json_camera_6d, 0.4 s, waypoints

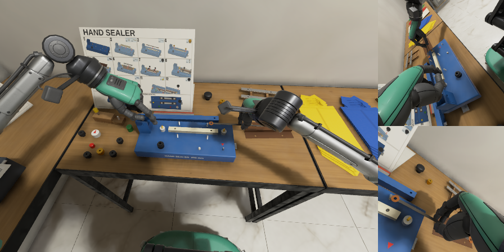R 181 -7 531, 2 56 83, 15 -82 55, 3, tips 15 37 124, 24 55 126, 6 56 125, -10 41 63, -21 40 57. L -162 -24 474, -2 59 81, -100 -3 -1, 0, tips 33 -78 94, 29 -110 121, 5 -40 64, -10 -37 58, -22 -37 55. Base. Head 4 43. Camera 495, -1 -62 -79
{"right": {"position": [0.181, -0.007, 0.531], "rotation": [-0.988, -0.112, 0.101, 0.150, -0.823, 0.548], "gripper": 0.003, "thumb": [0.015, 0.037, 0.124], "index": [0.024, 0.055, 0.126], "middle": [0.006, 0.056, 0.125], "ring": [-0.010, 0.041, 0.063], "little": [-0.021, 0.040, 0.057]}, "left": {"position": [-0.162, -0.024, 0.474], "rotation": [-0.015, 0.810, -0.586, -1.000, -0.026, -0.009], "gripper": 0.000, "thumb": [0.033, -0.078, 0.094], "index": [0.029, -0.110, 0.121], "middle": [0.005, -0.040, 0.064], "ring": [-0.010, -0.037, 0.058], "little": [-0.022, -0.037, 0.055]}, "base": [0.000, 0.000, 0.000], "head": [0.077, 0.746]}

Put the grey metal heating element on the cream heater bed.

{"right": {"position": [0.180, -0.011, 0.525], "rotation": [-0.989, -0.112, 0.101, 0.149, -0.823, 0.548], "gripper": 0.001, "thumb": [0.016, 0.041, 0.123], "index": [0.023, 0.052, 0.125], "middle": [0.006, 0.055, 0.124], "ring": [-0.010, 0.041, 0.063], "little": [-0.021, 0.040, 0.056]}, "left": {"position": [-0.238, -0.001, 0.458], "rotation": [0.188, 0.772, -0.608, -0.982, 0.157, -0.105], "gripper": 0.000, "thumb": [0.033, -0.078, 0.094], "index": [0.028, -0.109, 0.122], "middle": [0.005, -0.040, 0.064], "ring": [-0.010, -0.037, 0.058], "little": [-0.022, -0.037, 0.055]}, "base": [0.000, 0.000, 0.000], "head": [0.077, 0.745]}
